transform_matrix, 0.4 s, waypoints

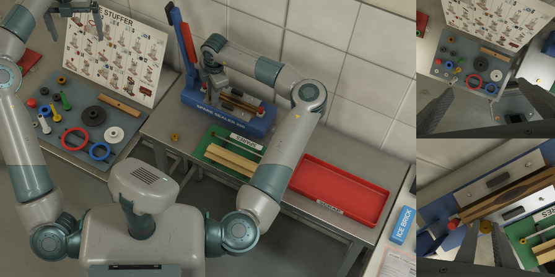R 656 -177 904, 2 4 -100, -91 -42 -3, 24. L 681 231 1192, 0 0 -100, 0 -100 0, 128. Base. Camera -488 -181 2447, 53 1 -85, 0 -100 -2
right matrix: 0.418 -0.908 0.018 0.656 -0.908 -0.418 0.037 -0.177 -0.026 -0.032 -0.999 0.904; gripper: 0.024
left matrix: 1.000 0.001 -0.002 0.681 0.001 -1.000 0.002 0.231 -0.002 -0.002 -1.000 1.192; gripper: 0.128
base: 0.000 0.000 0.000

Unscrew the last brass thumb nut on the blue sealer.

right matrix: 0.997 -0.071 0.027 0.656 -0.072 -0.997 0.038 -0.176 0.024 -0.040 -0.999 0.904; gripper: 0.016
left matrix: 1.000 0.001 -0.001 0.681 0.001 -1.000 0.002 0.231 -0.001 -0.002 -1.000 1.192
